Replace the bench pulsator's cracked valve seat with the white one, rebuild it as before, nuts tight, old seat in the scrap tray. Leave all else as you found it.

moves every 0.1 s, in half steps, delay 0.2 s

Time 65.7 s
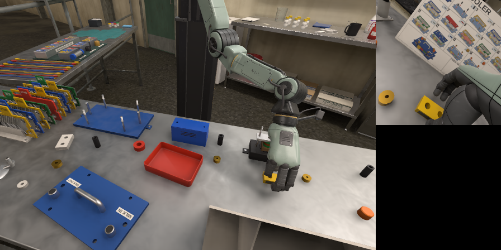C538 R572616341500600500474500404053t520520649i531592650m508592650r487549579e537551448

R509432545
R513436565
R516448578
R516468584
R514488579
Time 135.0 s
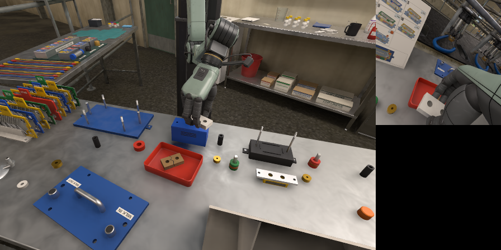C538 R521588374500600500441500419036t520526649i531581650m509582650r487550570e516568476

R607490491499482498500
R607490491499480498500
R606490489500480497500
R607490491500482497500
R607490491500482497500
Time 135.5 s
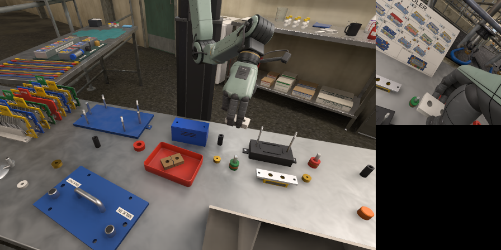C538 R551586371500600500456500410036t520526649i531581650m509582650r487550570e525565470

R602494490499482498500
R592506491499484498500
R561530495502488499500
R530554498
R509580498499498498500
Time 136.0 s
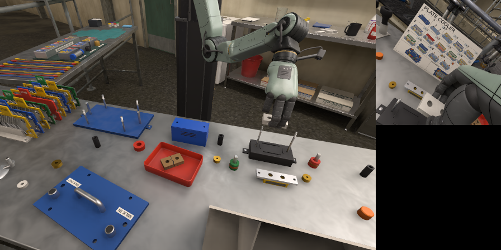C538 R575586370500600500469500405036t520526649i531581650m509582650r487550570e535561466

R500596500
R496588501
R497566500
R497536500
R498512501
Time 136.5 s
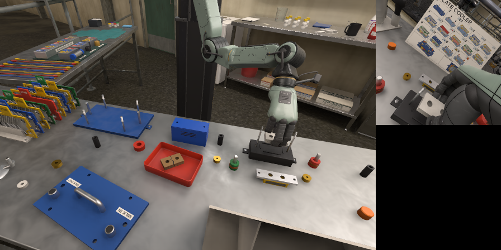C538 R578608369500600500471501404036t520526649i531581650m509582650r487550570e533563469

Rt500508499
hold
R500498500499500498500
R500502500490498495500
R498508501484498493500
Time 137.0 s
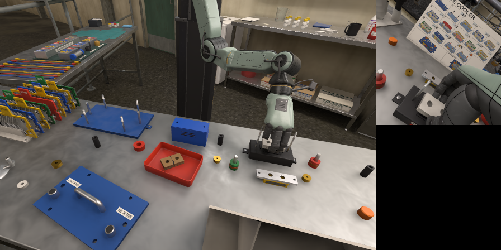C538 R578611369501600500471500404036t520526649i531581650m509582650r487550570e532564470

R498510504488498495500
R498506501494500500500
R500506500
R500504500500500500500
R498500504
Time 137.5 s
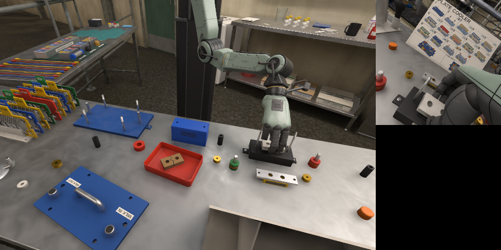C538 R577612369504600491472493404036t520526649i531581650m509582650r487550570e530566474

R495498507
R497500505503500500500
R500502500507500502500
R500506497510500505500
R500506497511500504500
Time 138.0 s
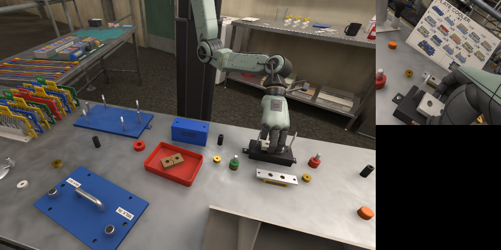C538 R577613370504600493472494404036t520527649i531581651m509582650r487550570e530566474

R500504497508500504500
R502500499504500502500
R502500499
hold
hold
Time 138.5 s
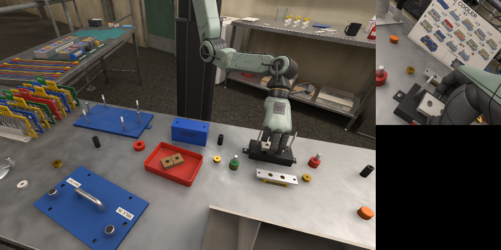C538 R577614370501600499472500404036t520527649i531581651m509582650r487550570e532564471

hold
Rt500504499i500497499m500498499
Rt501500500i500499500m500499500
Rt500499500i500501500m500501500
hold
Rt500499500i500502500m500502500
Rt500499500m500502500
Rt500495500i500505500m500505500r500500501
Rt500493500i500509500m500508500r500499505
Rt500496500r500499507
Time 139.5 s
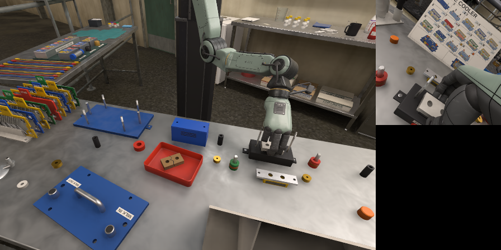C538 R577614369501600499472500404042t520524649i531584651m509585650r487550570e532564471

Rt500499500r500499507
Rr500499505
Ri500500499r500499503
hold
Rr500500501
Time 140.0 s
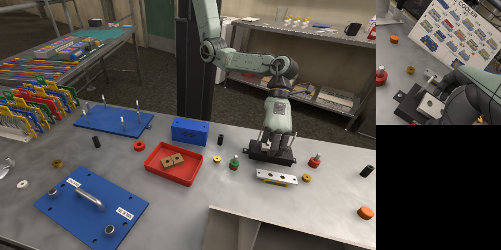C538 R577614369501600499472500404053t520520649i531592651m509592650r487549578e532564471

R498488501t500501500
R498468501
R500452500
R499442498501498502500
R488436495501490502500
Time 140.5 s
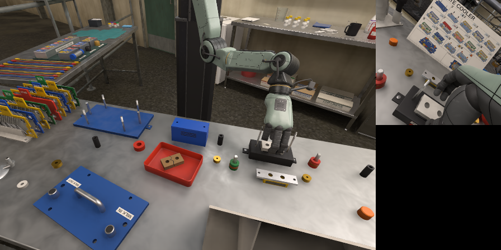C538 R577608370501600499472499404052t520520649i531592650m509592650r487548579e532564470

R468428487500480500500
R452432483497470500500
R446446483497466500500
R446472483497466500500
R445500481497466500500
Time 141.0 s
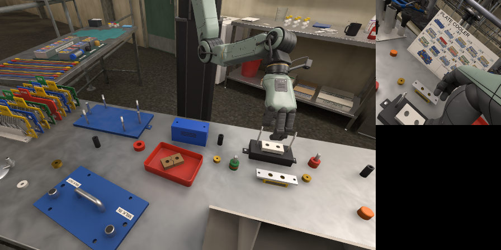C538 R568590366501600498493498400052t520521649i531592650m509592650r487548579e527564469

R445524481497464500500
R442542481497464500500
R441554479497464500500
R441556479497462500500
R445552481497464500500
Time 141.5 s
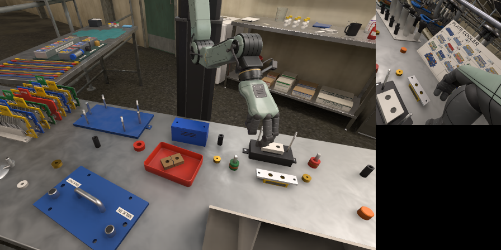C538 R553597361502600496527496404052t520521649i531592650m509592650r487548579e518566470

R452544483497470500500
R467530489497480500500
R483514496
R497502500498498501500
hold
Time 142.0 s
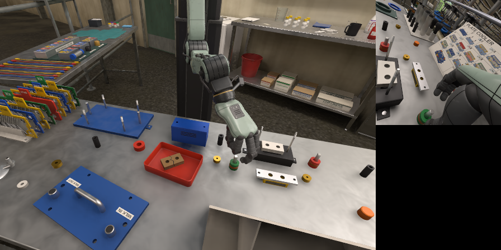C538 R542607357504600495549494413052t520521649i531592650m509592650r487548579e512566468

hold
hold
R500516500t500502500i500499501m499498500
R500530500t500506500i500495501m499494500
R498532501i500495500
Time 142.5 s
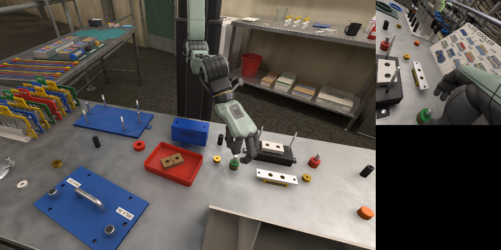C538 R542608357503600495549494413052t520521649i531592650m509592650r487548579e512566468

R500528500t499505500i500493500m500495500
R500522500t499505500i500493500m500495500
R500514500t500505500i500494500m500495500
R498506501t500505500i500493500m500495500
Rt500506500i500493500m500495500
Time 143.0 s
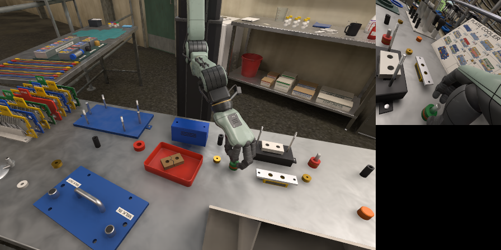C538 R542615357503600495549494413035t519529649i531582650m508583650r487548579e512566469

R500500500t500506500i500493500m500495500
Rt500506500i500493500m500495500
Rt500506500i500493500m500495500
Rt500506500i500493500m500495500
Rt500506499i499493499m500495499
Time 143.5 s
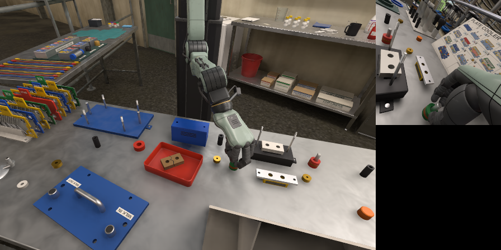C538 R542616357503600495549494413017t520537649i531572651m508575650r487548579e512566469

Rt500506499i499493499m500494499
Rt500505500i500494500m500495500
Rt500502500i500499500m500496500
Rt500498500m500499500
Rt500504499i499498499m500499499
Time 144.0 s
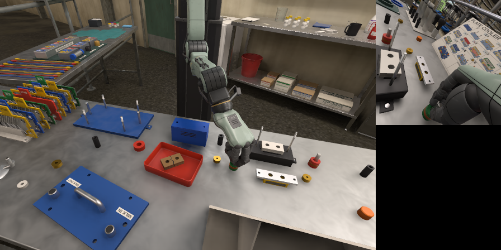C538 R542616357503600495549494413003t520544649i531563651m508568650r487548579e512566469

Rt501508497i499495498m500498498r500500497
Ri499496499m500499499r500500496
Ri500496499m500497499
Rt500505499r500500497
R500492500r500500497
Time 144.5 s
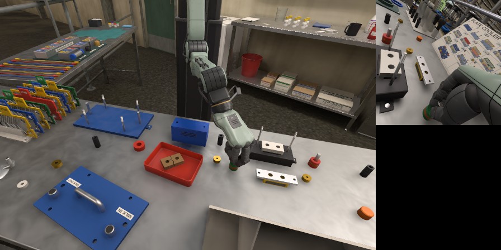C538 R542616357503600495549494413001t520546648i531562650m508569649r487548576e512566469

R500486500i499498499r500500497
R500478500t500506498m500496498r500500497
R500474500t500505499i499499500r500501497
R500482500
R500494500
